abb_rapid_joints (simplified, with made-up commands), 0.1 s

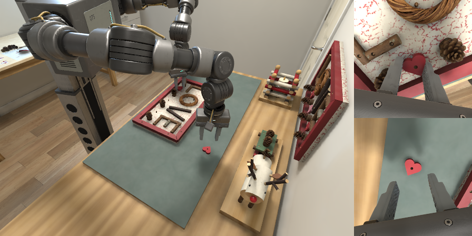R joints 100 22 -120 66 -69 18 37, 637 -284 92, 0 -1 -100, -99 -14 0, 46. L joints 98 11 -116 109 -64 -1 -54, 450 92 50, 0 0 -100, -87 -49 0, 31. Torso joints 754. Base. Camera 619 -780 630, -15 72 -68, 98 21 0
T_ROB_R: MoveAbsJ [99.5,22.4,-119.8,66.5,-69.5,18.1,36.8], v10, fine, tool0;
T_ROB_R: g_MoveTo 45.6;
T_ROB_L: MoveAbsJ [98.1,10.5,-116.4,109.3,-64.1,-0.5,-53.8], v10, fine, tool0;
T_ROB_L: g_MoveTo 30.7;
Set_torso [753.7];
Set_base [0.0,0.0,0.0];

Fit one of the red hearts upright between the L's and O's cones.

T_ROB_L: MoveAbsJ [97.5,10.4,-116.7,108.9,-63.9,-1.1,-54.0], v30, fine, tool0;
T_ROB_L: g_MoveTo 0.0;
